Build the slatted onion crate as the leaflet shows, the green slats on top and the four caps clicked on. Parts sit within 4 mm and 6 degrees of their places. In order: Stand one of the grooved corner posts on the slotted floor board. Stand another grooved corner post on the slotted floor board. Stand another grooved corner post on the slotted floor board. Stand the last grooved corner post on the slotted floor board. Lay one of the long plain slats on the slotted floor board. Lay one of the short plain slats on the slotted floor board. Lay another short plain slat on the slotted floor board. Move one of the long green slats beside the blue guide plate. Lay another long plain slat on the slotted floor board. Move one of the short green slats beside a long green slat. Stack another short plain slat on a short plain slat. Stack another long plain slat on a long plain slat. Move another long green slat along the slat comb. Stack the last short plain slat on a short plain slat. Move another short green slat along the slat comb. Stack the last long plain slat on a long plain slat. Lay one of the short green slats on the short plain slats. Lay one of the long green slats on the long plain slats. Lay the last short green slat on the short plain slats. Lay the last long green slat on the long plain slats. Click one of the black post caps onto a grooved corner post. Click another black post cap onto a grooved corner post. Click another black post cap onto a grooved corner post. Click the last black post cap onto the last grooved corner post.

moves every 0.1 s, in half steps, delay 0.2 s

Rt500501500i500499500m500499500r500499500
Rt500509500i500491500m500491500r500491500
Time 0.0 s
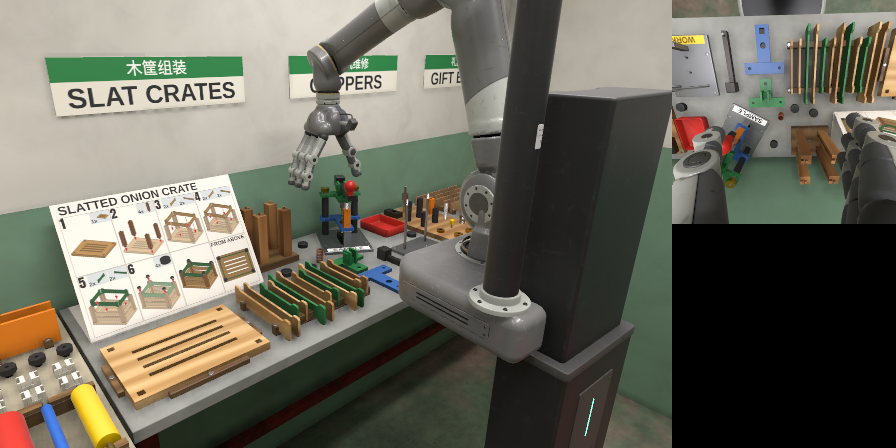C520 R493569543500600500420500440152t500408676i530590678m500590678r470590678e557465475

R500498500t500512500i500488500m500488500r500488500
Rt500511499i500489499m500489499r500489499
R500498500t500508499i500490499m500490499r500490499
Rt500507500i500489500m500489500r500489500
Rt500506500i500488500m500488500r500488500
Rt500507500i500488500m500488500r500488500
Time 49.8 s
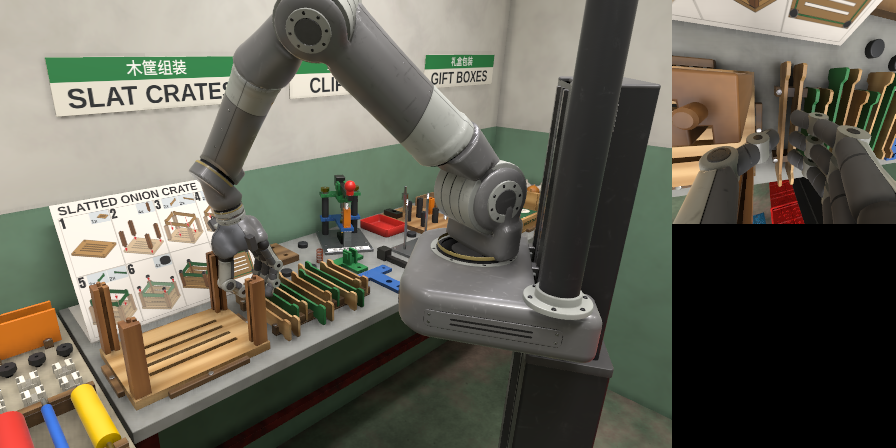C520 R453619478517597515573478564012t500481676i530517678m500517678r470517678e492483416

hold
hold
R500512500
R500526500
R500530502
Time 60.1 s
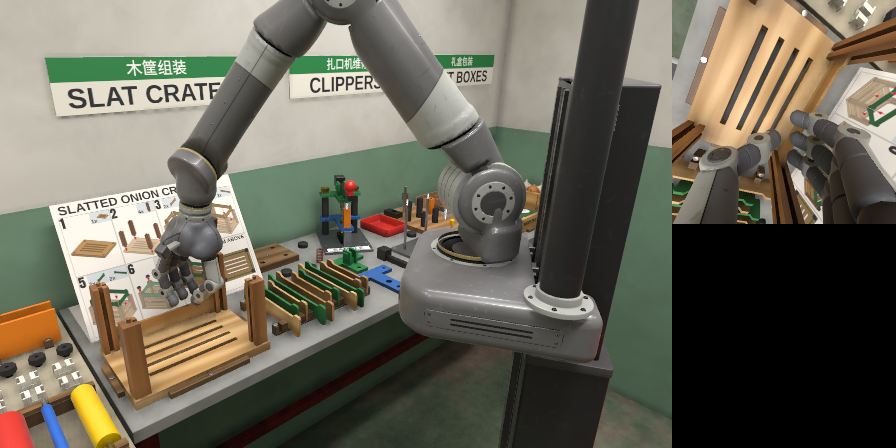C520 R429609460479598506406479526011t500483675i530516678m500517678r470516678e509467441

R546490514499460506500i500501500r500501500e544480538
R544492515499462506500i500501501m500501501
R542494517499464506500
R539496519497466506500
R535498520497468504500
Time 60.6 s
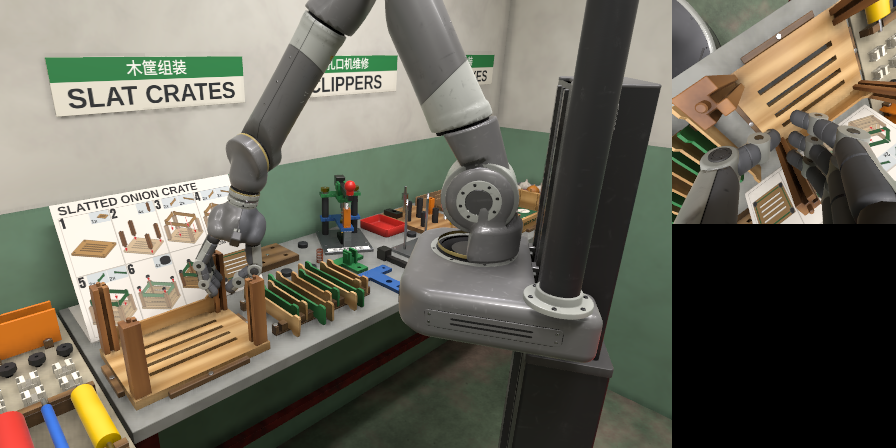C520 R443605464472596496406471484011t500482676i530517678m500516678r470516678e523461453

R529498519497472504500
R528502517497474504500
R535502524497472504500
R545502534497468506500
R557504548497468506500
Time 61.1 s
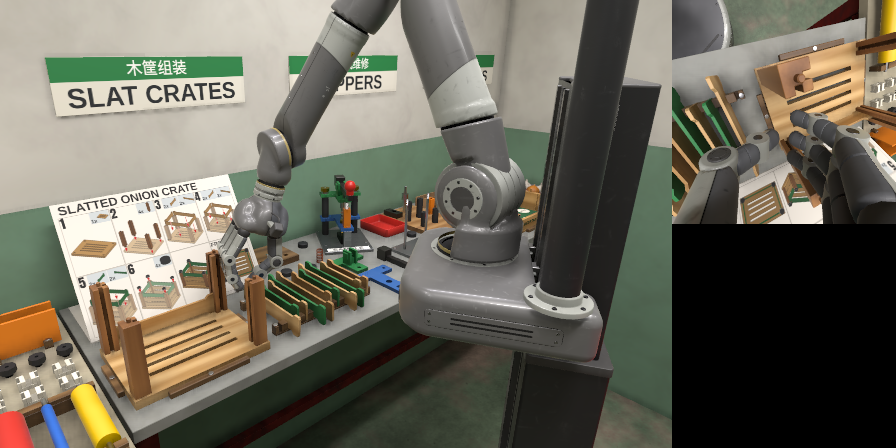C520 R452605469470594486415467458012t500482676i530517678m500517678r470516678e531461463

R573510563497470504500
R585514575498476502500
R589516586498488502500
R588516590
R588518590
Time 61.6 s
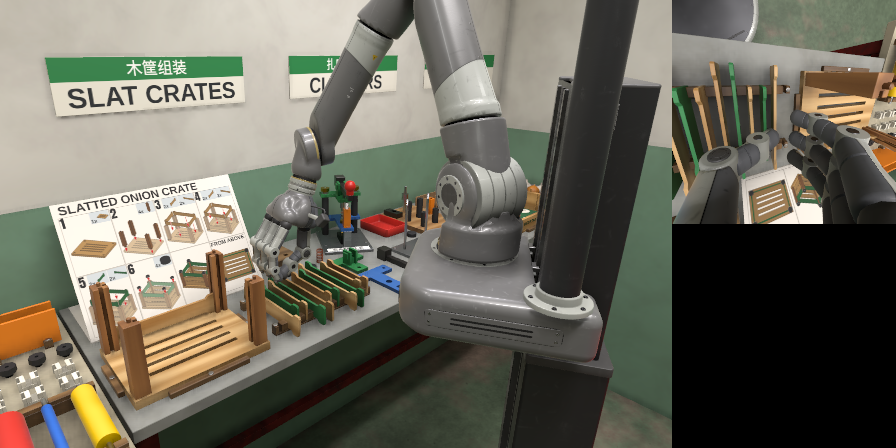C520 R472607485471593476430462439012t500482676i530517678m500517678r470516678e542462476

R589518588
R590518590
R585520585
R573522573
R554526556
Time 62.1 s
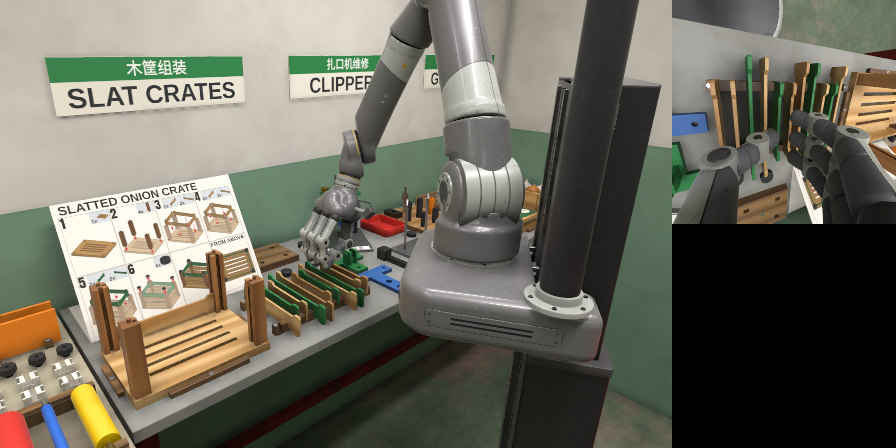C520 R497612510471592475431461439012t500482676i530517678m500517678r470516678e553467487

R529532531
R510530512
R502516502
hold
hold
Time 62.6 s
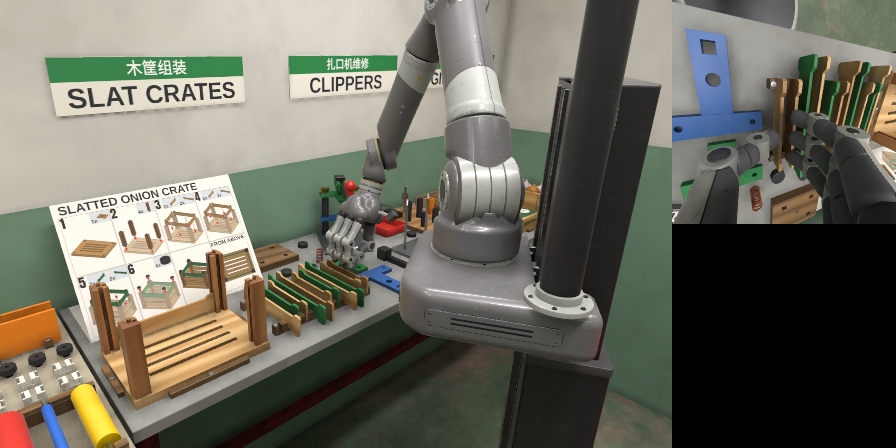C520 R507620521471592475430462439012t500481676i530516678m500517678r470516678e556472495

hold
R500510500500500498500
R500518498
R500522500
R500522500
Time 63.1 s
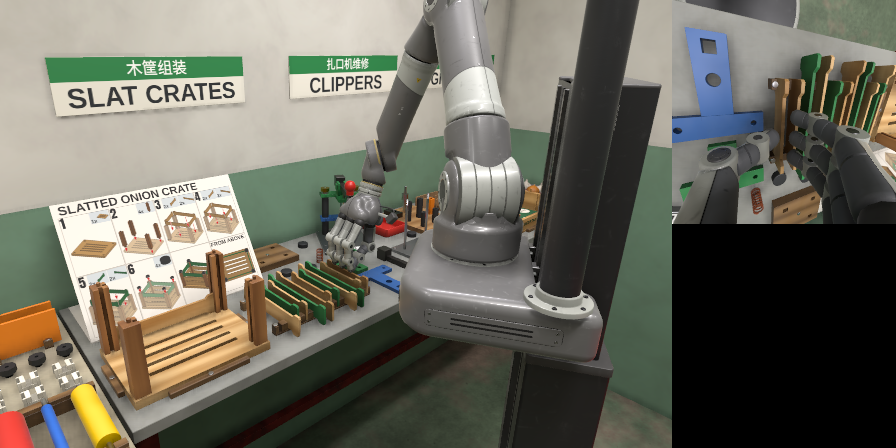C520 R507621521472593475430463439012t500481676i530516678m500517678r470516678e555473496

R500518500
R500516500
R500510500
hold
Ri500501500
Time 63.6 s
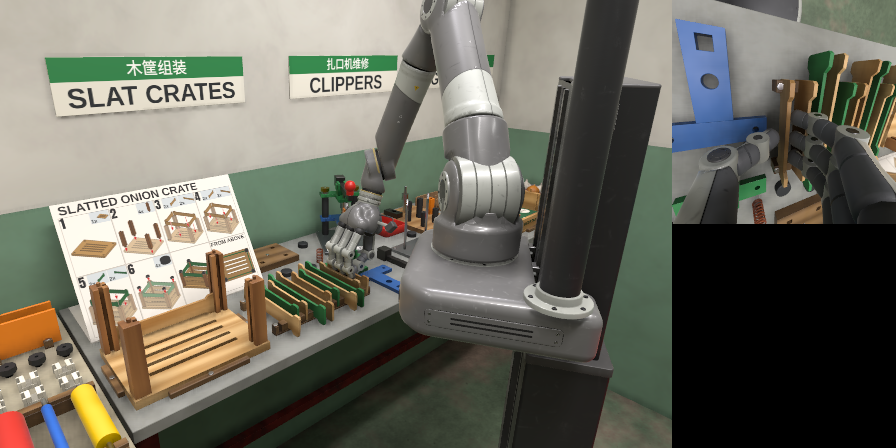C520 R507626521472593475430462439011t500481676i530516678m500516678r470516678e555476500

Rt500504500r500501500
Rt500505500
Rt500505500
Rt500505500
Rt500505500
Rt500505500
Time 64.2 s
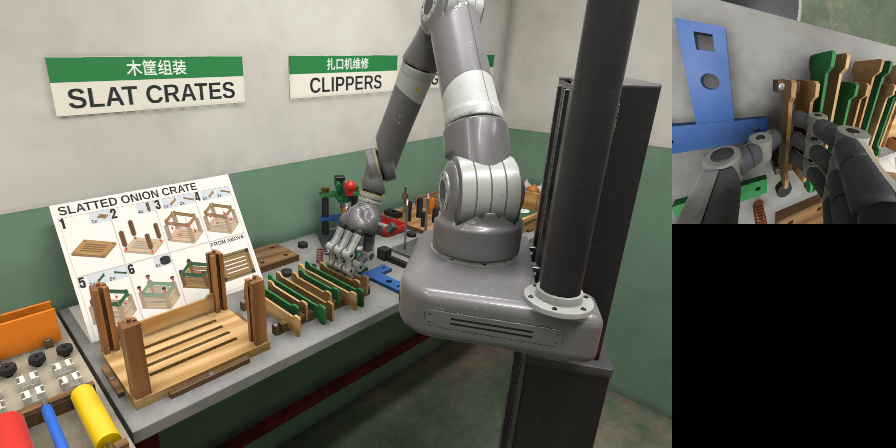C520 R507626521472593475430462439007t500486676i530516678m500516678r470516677e555476500

Rt500503499i500499500m500498500r500499500
Rt500507496i500496499m500495499r500496499
Rt500512493i500493497m500492497r500493497
Rr500494498
Rt500512494i500493498m500492497r500493498
Rm500493498
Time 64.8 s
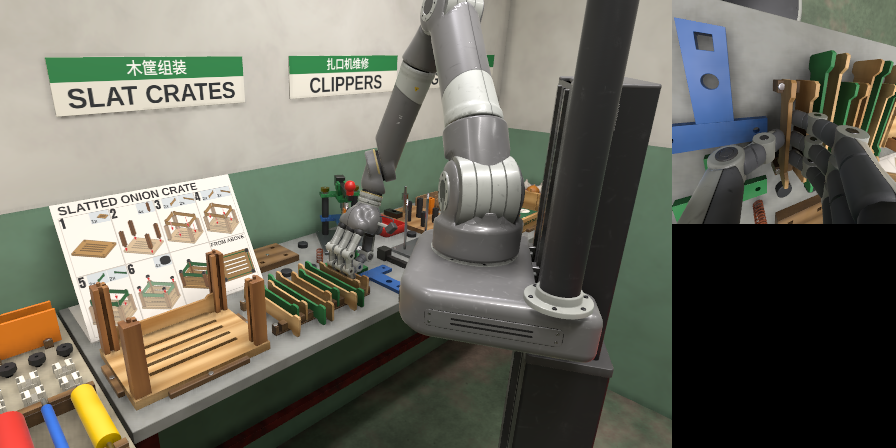C520 R507626521472593475430462439001t500490675i530515677m500514677r470515677e555476500

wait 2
R498494498502498498500
R498488498
R496486497503500494500
R496486497505500493500
R496486497510500489500
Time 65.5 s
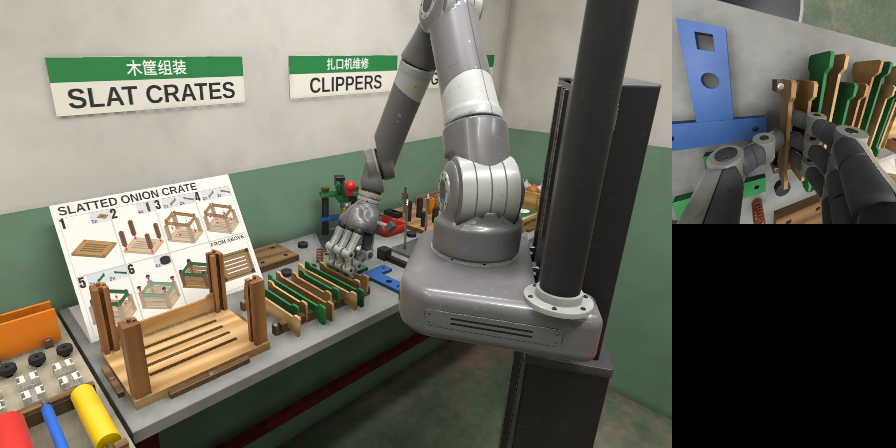C520 R507625521473593476430464438001t500490675i530514677m500514678r470514677e553474497

R496484497512500488500
R496484497512500486500
R498482498513500484500
R498470498510500488500
R493456495505500493500
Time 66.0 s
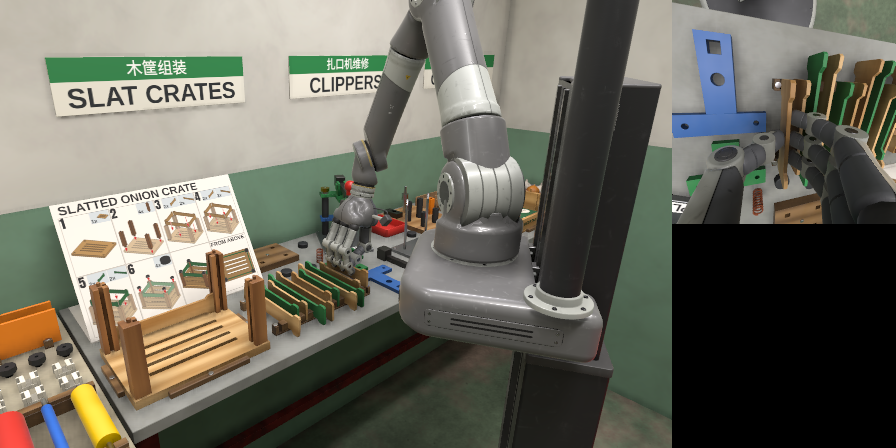C520 R506621520484598486427479435001t500490675i530514677m500514678r470514677e545468487

R477452478
R456450460
R435448442
R420444430
R417442425
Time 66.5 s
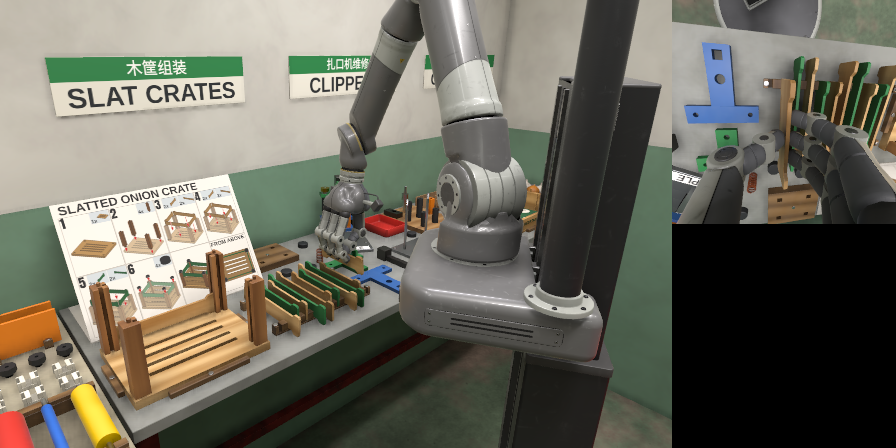C520 R499608514488599490426485435001t500490675i530514677m500514678r470514677e543460471

R417442425
R415442425
R415442427
R417442427
R417444425
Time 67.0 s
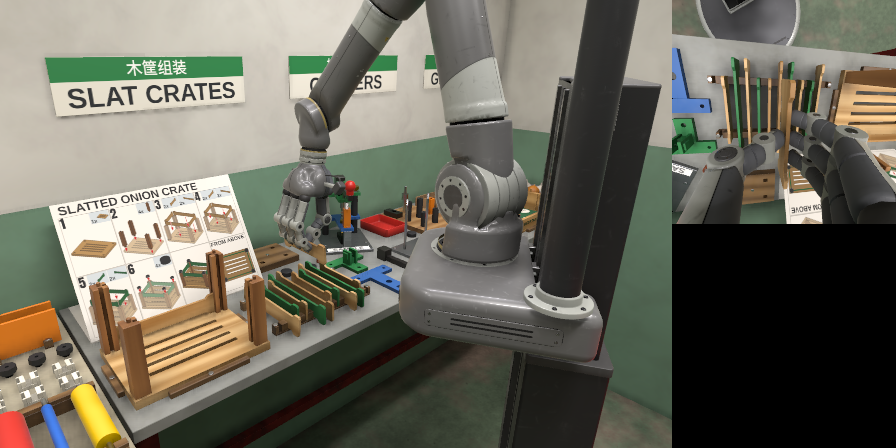C520 R476592493489599490426485435001t500490675i530514677m500514678r470514677e542456456

R413446425
R412452422
R410462420
R410470420
R408480418
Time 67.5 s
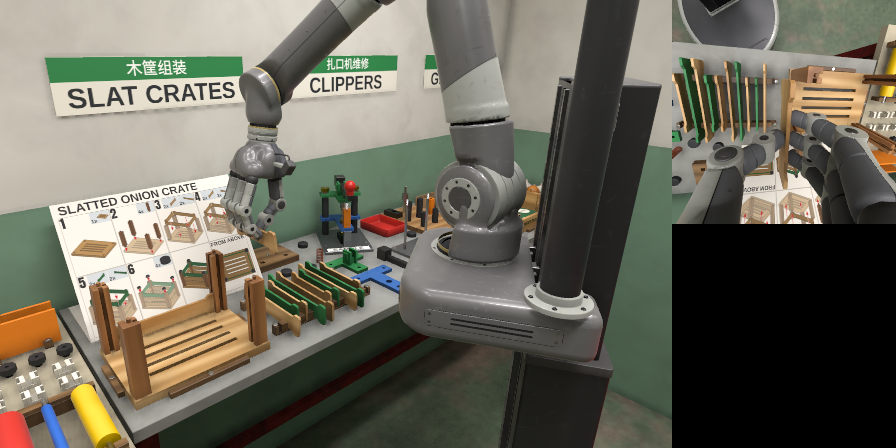C520 R452577471489599490426485435001t500490675i530514677m500514678r470514677e537456452

R406490417
R406496417
R406502417
R408512418
R410522420
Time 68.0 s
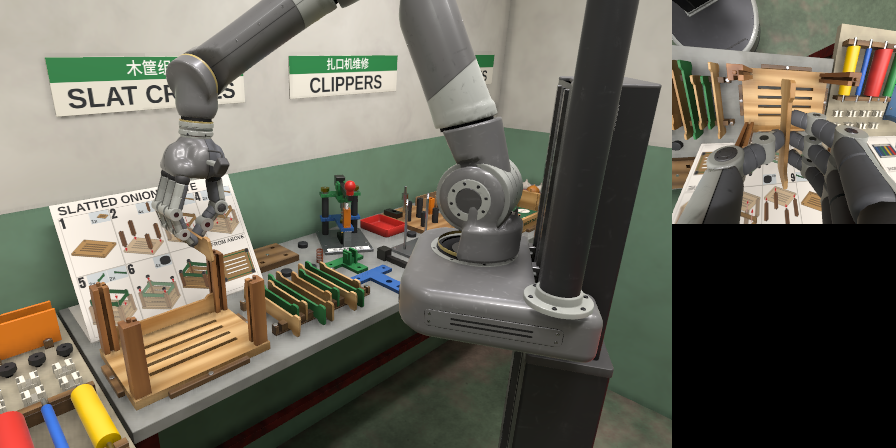C520 R426573448489599490426485435001t500490675i530514677m500514678r470514677e520463453

R419534428
R431544440
R456544462
R480536485
R494518497
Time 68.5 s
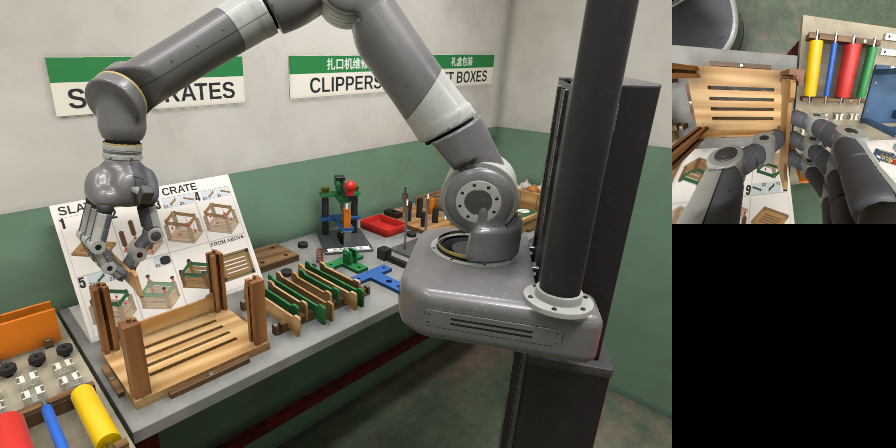C520 R404582428490599490426486435001t500490675i530514677m500514678r470514677e499474450

Rt500511495m500493497
hold
hold
hold
R499502504499500504500
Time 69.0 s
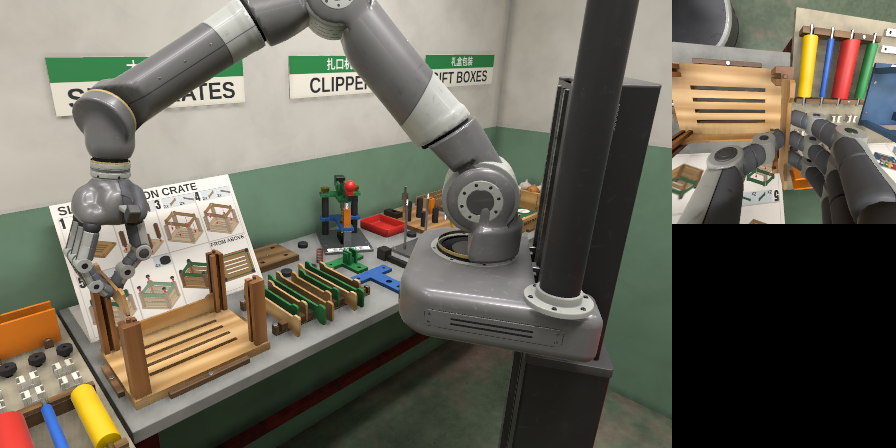C520 R402586427489599490426485435001t500489675i530514677m500514677r470514677e498475450

R499506504497502508500
R499510504495502507500
R499514504
R498520500
R500520500
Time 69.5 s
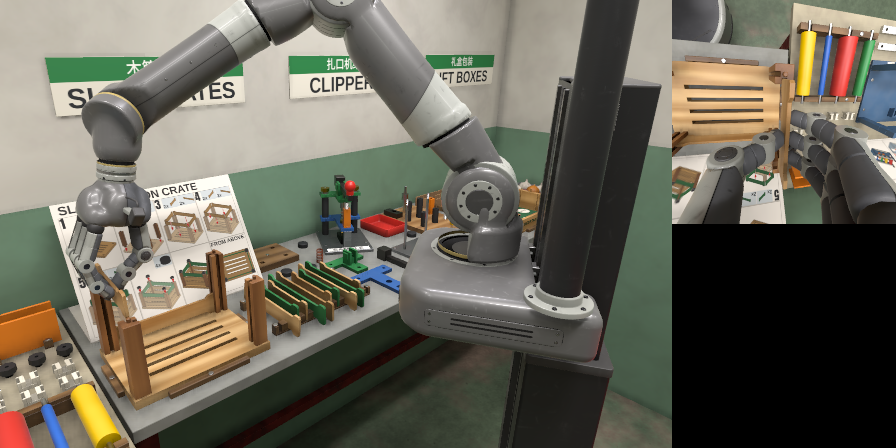C520 R402587428484598488426480436001t500489675i530514677m500514677r470514677e499475452

R500510500500500502500
hold
R500500500
hold
R500502500
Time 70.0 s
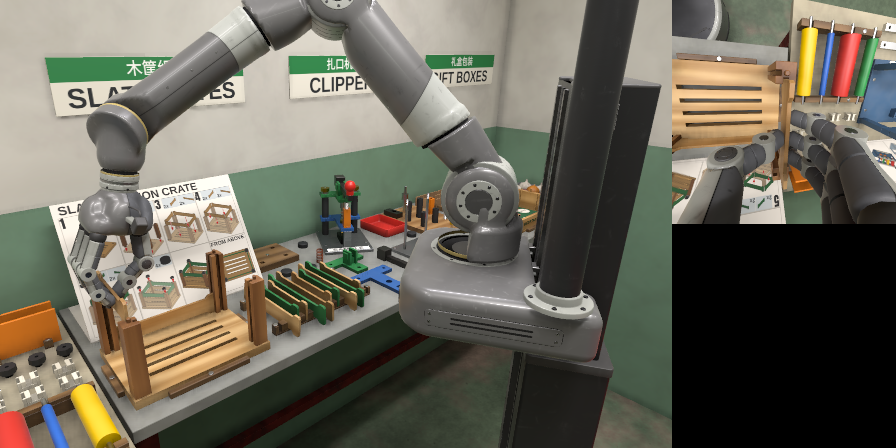C520 R402591428484598487426479436001t500489675i530514677m500514677r470514677e499475452

R500512500
R500530500
R500556502
R500574502
R502584500
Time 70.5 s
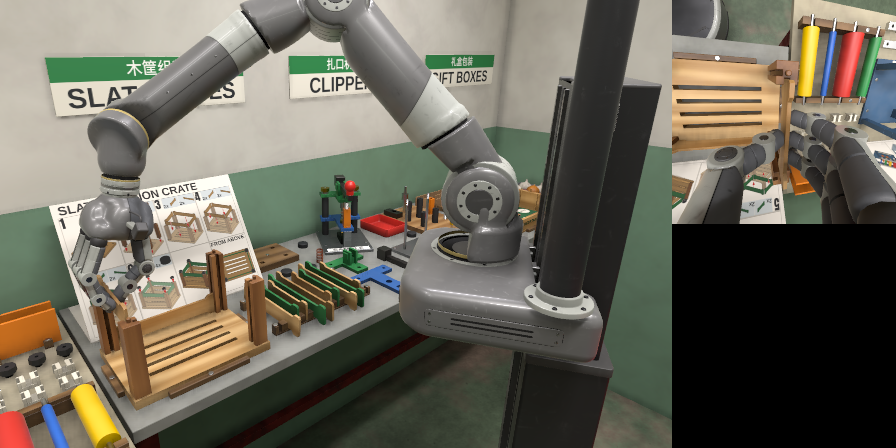C520 R402595428484598487426479436001t500489675i530514677m500514677r470514677e496478452

R502584500
R500576500
R500564502500500500500
R500544502
R500526500
